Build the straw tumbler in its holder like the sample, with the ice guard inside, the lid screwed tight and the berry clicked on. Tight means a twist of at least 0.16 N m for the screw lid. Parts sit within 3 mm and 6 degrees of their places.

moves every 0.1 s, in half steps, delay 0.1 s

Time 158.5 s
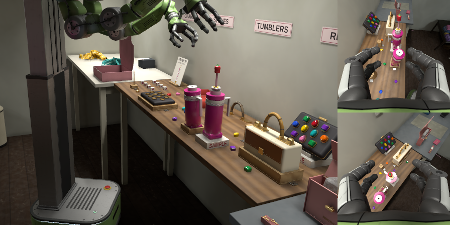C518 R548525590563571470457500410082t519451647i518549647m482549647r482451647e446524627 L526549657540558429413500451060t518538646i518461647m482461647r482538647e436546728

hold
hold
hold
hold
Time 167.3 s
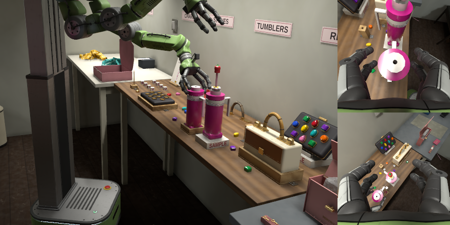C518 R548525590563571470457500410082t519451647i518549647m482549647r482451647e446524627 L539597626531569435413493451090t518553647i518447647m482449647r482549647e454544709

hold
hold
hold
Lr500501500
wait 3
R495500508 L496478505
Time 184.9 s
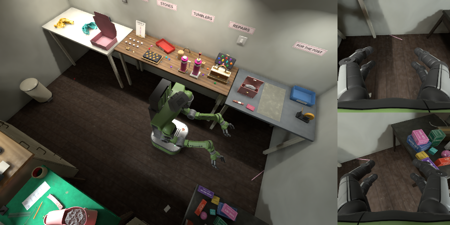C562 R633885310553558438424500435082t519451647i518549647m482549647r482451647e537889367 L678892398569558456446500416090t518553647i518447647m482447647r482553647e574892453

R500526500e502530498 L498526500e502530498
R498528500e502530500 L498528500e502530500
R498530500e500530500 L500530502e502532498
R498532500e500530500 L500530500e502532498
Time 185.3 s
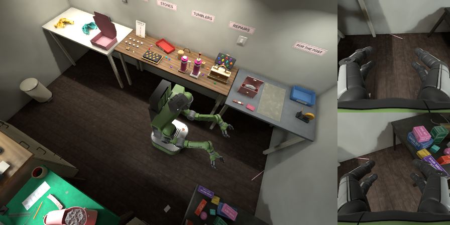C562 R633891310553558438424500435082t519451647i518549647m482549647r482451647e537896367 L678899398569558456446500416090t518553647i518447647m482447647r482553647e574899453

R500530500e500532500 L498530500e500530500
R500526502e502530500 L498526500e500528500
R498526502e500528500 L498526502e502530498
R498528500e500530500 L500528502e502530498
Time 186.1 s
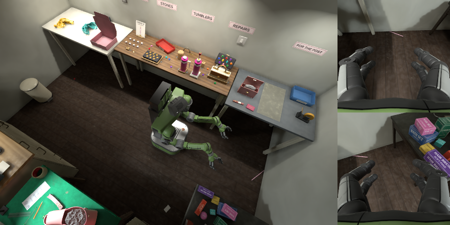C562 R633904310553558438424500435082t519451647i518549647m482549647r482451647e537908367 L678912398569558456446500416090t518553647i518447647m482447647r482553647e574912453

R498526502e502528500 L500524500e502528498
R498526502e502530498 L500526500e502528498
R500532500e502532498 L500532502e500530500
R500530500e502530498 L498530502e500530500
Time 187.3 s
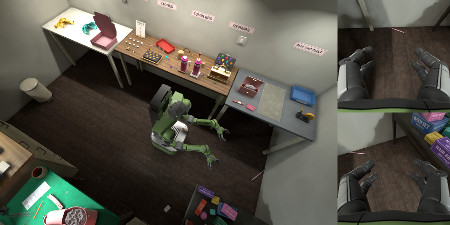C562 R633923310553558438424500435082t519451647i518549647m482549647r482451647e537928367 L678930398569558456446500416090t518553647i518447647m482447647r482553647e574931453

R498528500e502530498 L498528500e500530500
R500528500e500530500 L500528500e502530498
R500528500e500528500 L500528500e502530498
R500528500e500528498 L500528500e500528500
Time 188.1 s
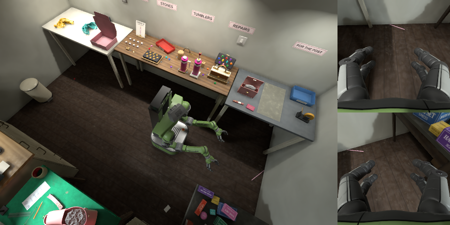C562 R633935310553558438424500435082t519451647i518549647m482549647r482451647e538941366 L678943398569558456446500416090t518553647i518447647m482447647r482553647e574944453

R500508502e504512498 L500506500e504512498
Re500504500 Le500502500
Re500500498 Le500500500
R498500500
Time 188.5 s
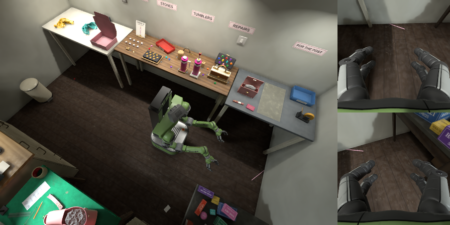C562 R633936310553558438424500435082t519451647i518549647m482549647r482451647e538942366 L678944398569558456446500416090t518553647i518447647m482447647r482553647e574946453

hold
hold
R499506506504502498500t500506500i500494500m500495500r500506500 L496504504502500502500
R499518514510506497500t500511500i500489500m500489500r500511500 L491512507502500504500
R495534528521514496500t500511500i500488500m500489500r500512500 L484526514505498511500
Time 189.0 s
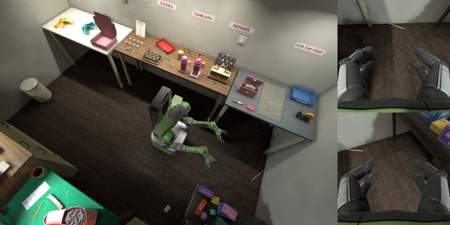C562 R633937310553558439424501435080t519452647i518548647m482548647r482452647e538943366 L678944398568559456446500416090t518553647i518447647m482447647r482553647e574946453

R494550540529520493500t500509500i500488500m500488500r500512500 L478538520507498515500
R493564552535526492500t500510500i500488500m500488500r500512500 L471546523508498519500
R492572559541530492500t500512500i500488500m500488500r500512500 L469552527510498521500
R492574561541534494500t500512500i500488500m500488500r500512500 L469556527512498521500
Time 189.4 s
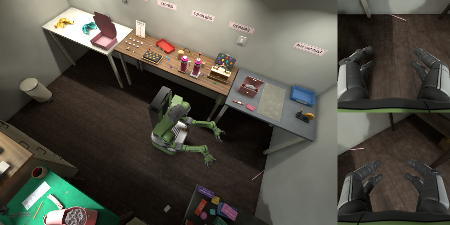C562 R632947318548567444416516448052t519466647i518534647m482534647r482466647e537945368 L674952402563567460447498415090t518553647i518447647m482447647r482553647e572946454

R492576559541536494500t500505499i500493499m500492499r500507499 L467556527512498521500
R492576559539536496500t500515495i500477492m500477492r500523492 L467554527512498523500
R492576559539538496500t500501500i500498500m500498500r500502500 L467556529512498523500
R494576562538538498500t500511497i500486496m500486495r500514496 L469556529512496521500
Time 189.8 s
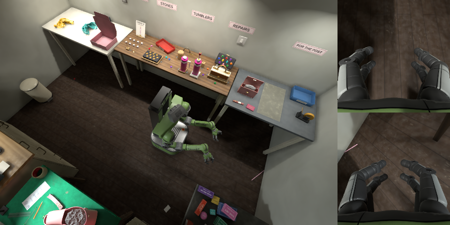C562 R630964331539580454408532478025t519478645i518520645m482519645r482481645e537947371 L667964408552579467449497414090t518553647i518447647m482447647r482553647e569946456

R492576561536540500500t500495503i500509504m500509504r500491504e506506503 L469556529512496521500e500514502
R492576559534542501500m500507502 L469556527512496523500e502516500
R492576559534542501500t500494502 L469556527512498523500
R494574560532542503500 L467554527512498521500
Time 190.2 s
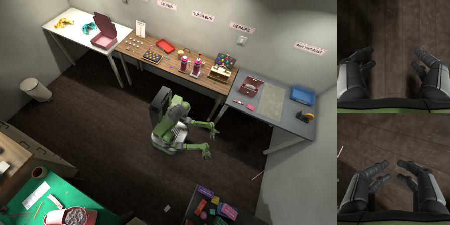C562 R628981345528590466407534515022t519480646i518518646m482518646r482482646e539950373 L660977415539589475452497412090t518553647i518447647m482447647r482553647e568948457

R492574559530544505500 L467554527514496522500
R492576559529546507500 L467558527514496522500
R492576559527546507500 L469558527512498521500
R492576559525546509500 L469558529512498521500
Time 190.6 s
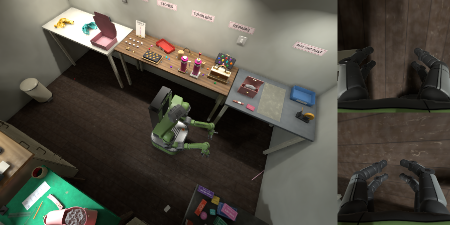C562 R627999359514597482419522555028t519478647i518522647m482521646r482478647e543954374 L652991422523596486454498411090t518553647i518447647m482447647r482553647e567948457

R492576559525546511500 L469554527512496521500
R495568554521542510500 L471548525512496519500
R495558546517536510500 L476542522511498515500
R497540532513526507500 L482530516507498511500
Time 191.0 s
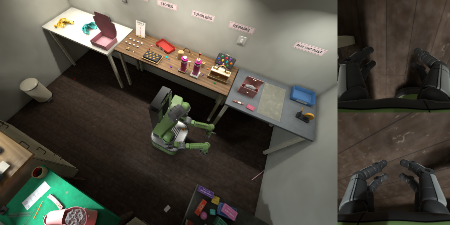C562 R625999371504600493438508578028t519478647i518522647m482521646r482478647e546957375 L646999427510599494456499410090t518553647i518447647m482447647r482553647e568948457

R496524520510516505500 L489518509505498507500
R499508508 L496506504
R498502502 L498502500
hold
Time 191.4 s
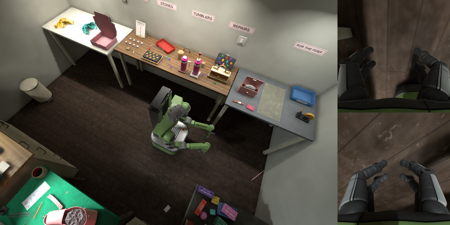C562 R624999376499600500448500586028t519478647i518522647m482521646r482478647e548958376 L643999429505600498457500410090t518553647i518447647m482447647r482553647e568949457

hold
hold
hold
R502500498
L502498498
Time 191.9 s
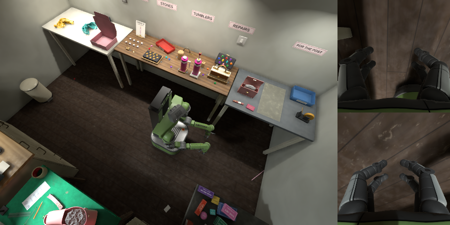C562 R624999376500600500448500586028t519478647i518522647m482521646r482478647e548958376 L643999429505600498457500410090t518553647i518447647m482447647r482553647e568949457

R502500498
hold
hold
hold
B501500500
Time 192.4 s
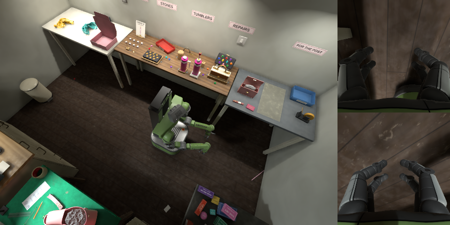C562 R625999375500600500448500586028t519478647i518522647m482521646r482478647e548958376 L644999429505600498457500410090t518553647i518447647m482447647r482553647e568949457

B505500500
B512500500
B519500500
B525500500
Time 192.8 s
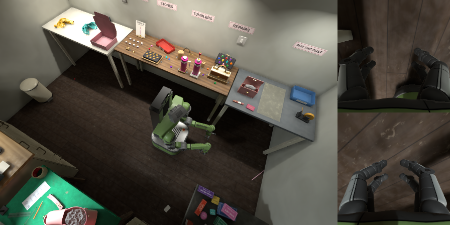C562 R628999374500600500448500586028t519478647i518522647m482521646r482478647e550958375 L646999428505600498457500410090t518553647i518447647m482447647r482553647e570949456

B530501500
B536501499
B541501499
B546500500
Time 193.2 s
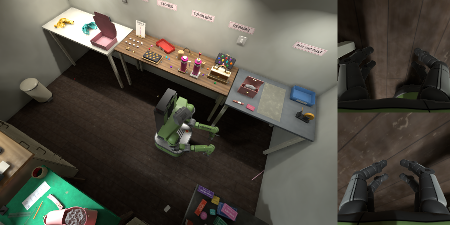C562 R642999367500600500448500586028t519478647i518522647m482521646r482478647e565958367 L661999420505600498457500410090t518553647i518447647m482447647r482553647e586949448

B551500500
B556501500
B560501499
B564501499
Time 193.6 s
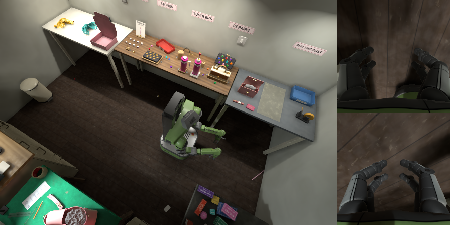C562 R660999358500600500448500586028t519478647i518522647m482521646r482478647e580958360 L679999411505600498457500410090t518553647i518447647m482447647r482553647e601949441

B567501499
B570501500
B572501500
B573501500
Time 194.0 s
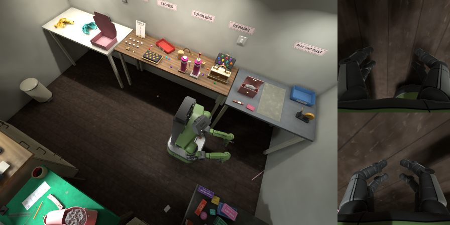C562 R685999344500600500448500586028t519478647i518522647m482521646r482478647e605958347 L704999398505600498457500410090t518553647i518447647m482447647r482553647e626949428

B574501499
B575501499
B576501499
B576501500
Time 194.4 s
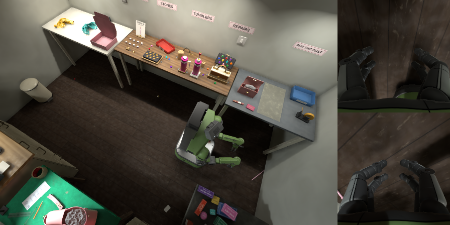C562 R713999330500600500449500586028t519478647i518522647m482521646r482478647e633958333 L733999384505600498457500410090t518553647i518447647m482447647r482553647e654949414

B574501500
B573501500
B571501499
B568501499
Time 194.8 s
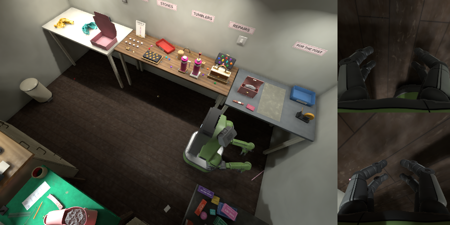C562 R742999316500600500449500586028t519478647i518522647m482521646r482478647e661958318 L761999369505600498457500410090t518553647i518447647m482447647r482553647e682949400

B565501499
B562501500
B559501500
B555500500
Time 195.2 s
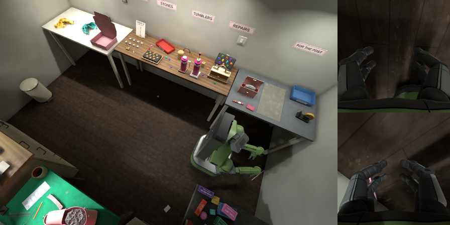C562 R766999303499600500449500586028t519478647i518522647m482521646r482478647e686957306 L785999357505600498457500410090t518553647i518447647m482447647r482553647e707949387

B550500500
B544501500
B539501499
B534500499
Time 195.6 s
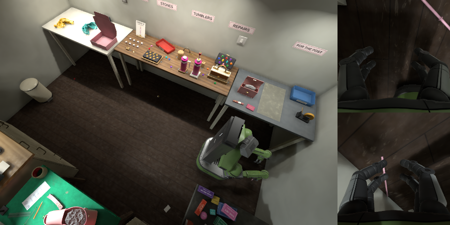C562 R786999293499600500449500586028t519478647i518522647m482521646r482478647e709957294 L805999346505600498456500410090t518553647i518447647m482447647r482553647e730949375

B528500500
B522500500
B516501500
B510500500
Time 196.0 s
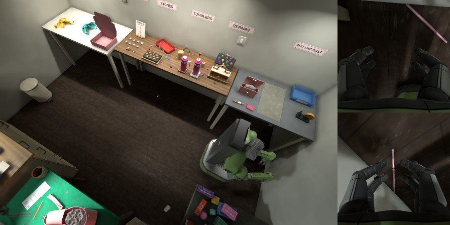C562 R795999288499600500449500586028t519478647i518522647m482521646r482478647e718957289 L814999342505600498456500410090t518553647i518447647m482447647r482553647e739949370

hold
hold
hold
hold
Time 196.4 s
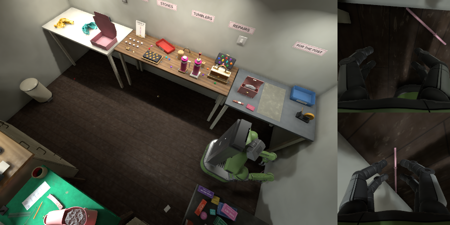C562 R795999288500600500449500586028t519478647i518522647m482521646r482478647e719958289 L815999341505600498456500410090t518553647i518447647m482447647r482553647e740949370

hold
hold
R500518504
R501540506
R503560508
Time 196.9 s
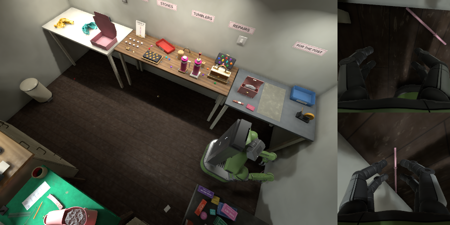C562 R796999288500600500449500586028t519478647i518522647m482521646r482478647e719958289 L815999341505600498456500410090t518553647i518447647m482447647r482553647e740949370

R503568510
R503568510500500498500
R503562508
R502548504
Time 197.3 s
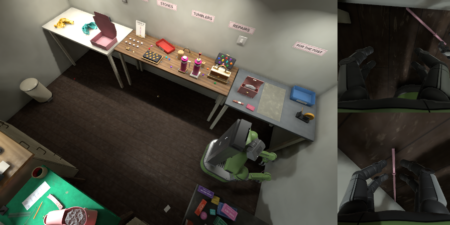C562 R796999290499600500449500586028t519478646i518522647m482521646r482478647e721960290 L815999341505600498456500410090t518553647i518447647m482447647r482553647e740949370

R500536500
R498526500
R498518500
R500508500
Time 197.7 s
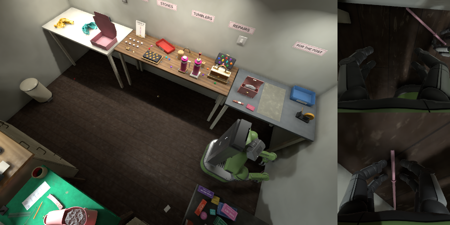C562 R796999290500600500449500586028t519478647i518522647m482521646r482478647e722961290 L815999341505600498456500410090t518553647i518447647m482447647r482553647e740949370

hold
hold
Rt500503500i500497500m500498500r500503500
Rt500505500i500494500m500496500r500505500
Rm500496500
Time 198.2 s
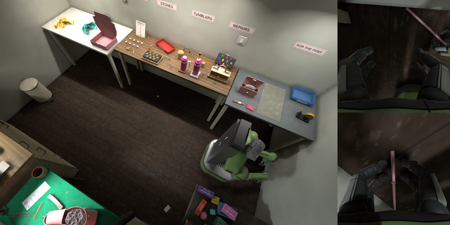C562 R797999290500600500449500586025t519481646i518522647m482520646r482480647e723961290 L815999341505600498456500410090t518553647i518447647m482447647r482553647e740949370

Rt500505500i500494500m500496500r500506500
Rt500505500i500494499m500496500r500505500
Rt500505500i500493499m500496500r500505500
Rt500505500m500496500r500506500
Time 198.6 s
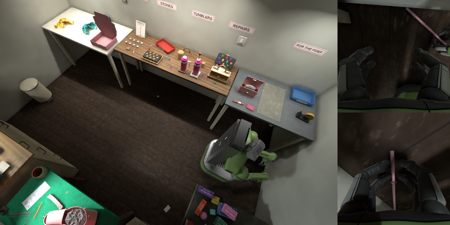C562 R797999290500600500449500586013t519487646i518516647m482515646r482486647e723961290 L815999341505600498456500410090t518553647i518447647m482447647r482553647e740949370

Rt500505500i500495500m500496500r500505500
Rt500505500i500495500m500496500r500506499
Rt500505500m500496500r500506499
Rt500499500i500500499m500501500r500506500
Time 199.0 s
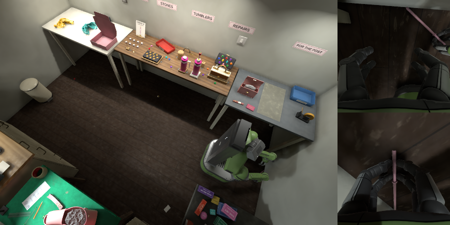C562 R797999290500600500449500586006t519491647i518513647m482512647r482490647e722961290 L815999341505600498456500410090t518553647i518447647m482447647r482553647e740949370

Rt500505497i500493497m500494497r500506497
Rt500512494i500483492m500483492r500515492
Rt500518491i500474487m500474487r500523486
Rt500518491i500473486m500474486r500524486
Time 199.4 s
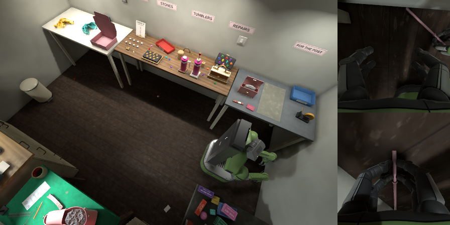C562 R797999290500600500449500586003t519493646i518512646m482511646r482492646e722961290 L815999341505600498456500410090t518553647i518447647m482447647r482553647e740949370

Rt500517491m500475487
hold
hold
R496486498
R494470497
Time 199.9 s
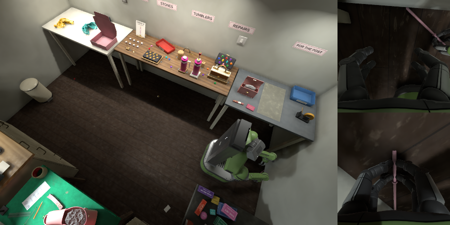C562 R796999290500600500449500586002t519493646i518511646m482511646r482493646e722961290 L815999341505600498456500410090t518553647i518447647m482447647r482553647e740949370

R492454495
R491446493
R489438493
R487436493
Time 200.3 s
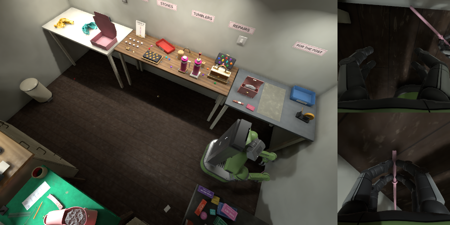C562 R794999289500600500449500586002t519493646i518511646m482511646r482493646e719962289 L815999341505600498456500410090t518553647i518447647m482447647r482553647e740949370

R489442493
R491454493
R494474495
hold
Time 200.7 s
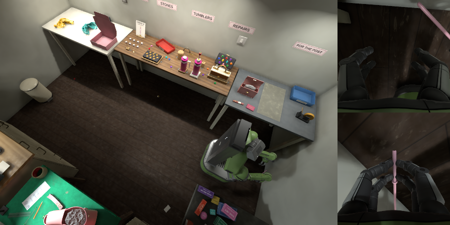C562 R792999288501600500449500586002t519493646i518511646m482511646r482493646e715961289 L815999341505600498456500410090t518553647i518447647m482447647r482553647e740949370

R500498500
hold
hold
B497500500
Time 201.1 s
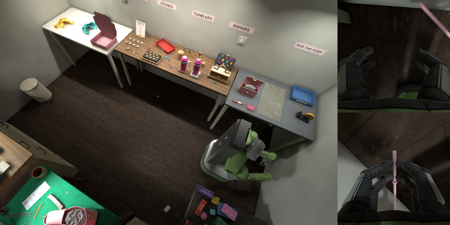C562 R792999288500600500449500586002t519493646i518511646m482511646r482493646e715960289 L815999341505600498456500410090t518553647i518447647m482447647r482553647e740949370

B492500500
B486500500
B481499500
B476499500
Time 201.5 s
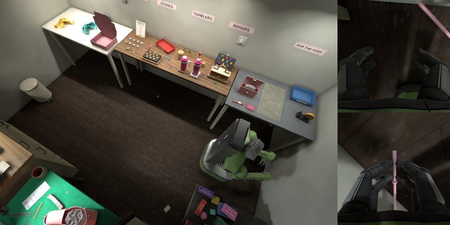C562 R789999290500600500449500586002t519493646i518511646m482511646r482493646e713960290 L811999343505600498456500410090t518553647i518447647m482447647r482553647e737949371

B471499500
B465499501
B460499501
B455499500
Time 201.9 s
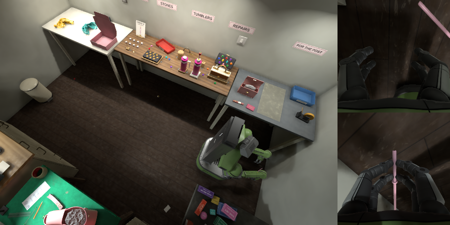C562 R777999295500600500449500586002t519493646i518511646m482511646r482493646e702960295 L800999349505600498457500410090t518553647i518447647m482447647r482553647e726949377

B451499500
B447499500
B444498501
B440498500
